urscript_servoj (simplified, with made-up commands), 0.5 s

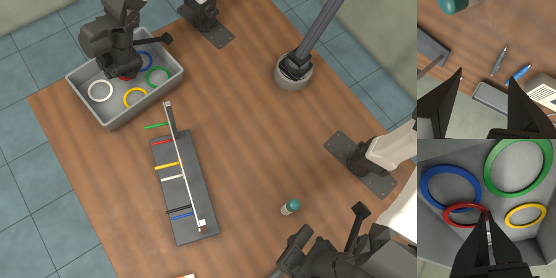R joints 1 -1 129 35 91 5, 338 -294 21, 30 -2 -95, 8 100 1, 7. L joints -15 3 101 63 71 -11, 359 329 128, 29 -26 -92, 1 96 -27, 75. Camera 518 208 845, -24 -25 -94, -74 67 1
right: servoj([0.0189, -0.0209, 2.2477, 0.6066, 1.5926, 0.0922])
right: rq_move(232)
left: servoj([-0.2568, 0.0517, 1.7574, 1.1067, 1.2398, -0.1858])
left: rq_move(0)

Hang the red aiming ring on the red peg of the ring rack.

right: servoj([0.0036, -0.0229, 2.1719, 0.7133, 1.5186, 0.0505])
right: rq_move(255)
